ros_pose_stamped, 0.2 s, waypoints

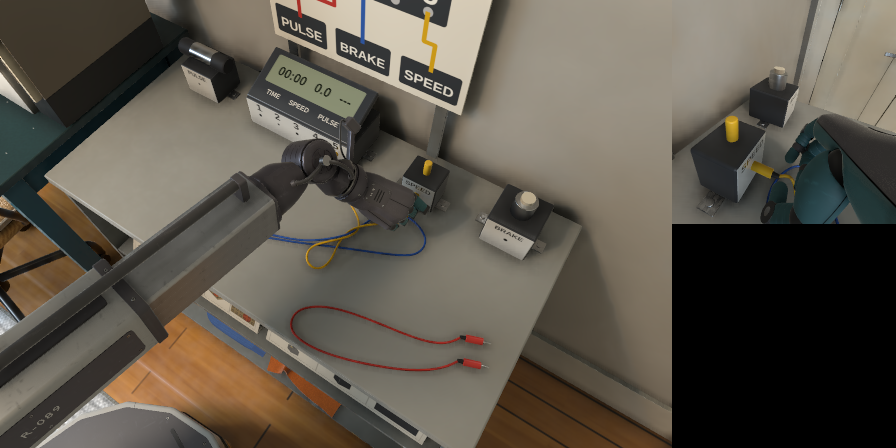R 849 48 58, 45 13 -88, 36 -93 4, 10, tips 18 27 104, 18 68 105, 6 36 87, -9 31 78, -18 32 70. Base. Camera 472 -284 827, 29 42 -86, 79 -61 -3
pose: {position: {x: 0.8495, y: 0.0479, z: 0.0576}, orientation: {x: -0.953, y: -0.182, z: -0.240, w: 0.023}}
gripper: {position: 0.0098}
thumb: {thumb_x: 0.0178, thumb_y: 0.0274, thumb_z: 0.1038}
index: {index_x: 0.0179, index_y: 0.0683, index_z: 0.1055}
middle: {middle_x: 0.0060, middle_y: 0.0361, middle_z: 0.0870}
ring: {ring_x: -0.0088, ring_y: 0.0313, ring_z: 0.0782}
little: {little_x: -0.0183, little_y: 0.0319, little_z: 0.0703}
base: {forward: 0.0000, left: 0.0000, turn_left: 0.000}

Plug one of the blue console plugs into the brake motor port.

pose: {position: {x: 0.8270, y: 0.0529, z: 0.0685}, orientation: {x: -0.934, y: -0.226, z: -0.278, w: 0.001}}
gripper: {position: 0.0102}
thumb: {thumb_x: 0.0177, thumb_y: 0.0266, thumb_z: 0.1041}
index: {index_x: 0.0177, index_y: 0.0682, index_z: 0.1051}
middle: {middle_x: 0.0057, middle_y: 0.0365, middle_z: 0.0864}
ring: {ring_x: -0.0089, ring_y: 0.0311, ring_z: 0.0774}
little: {little_x: -0.0176, little_y: 0.0327, little_z: 0.0705}
